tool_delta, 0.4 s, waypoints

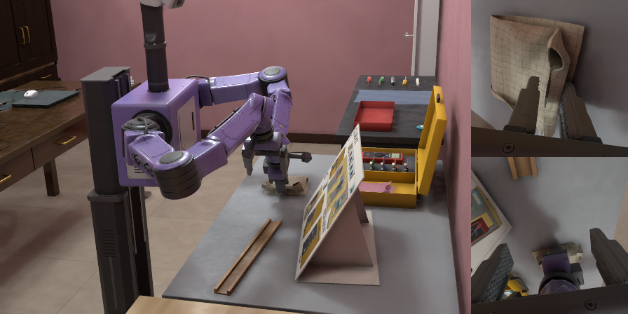R 62 607 1655, 10 93 36, -96 0 27, 90. L 117 728 1841, 15 84 52, -23 54 -81, 26. Base. Camera 756, -1 32 95, 100 4 0

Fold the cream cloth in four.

R500500500 L500471464476500500522 B500500500
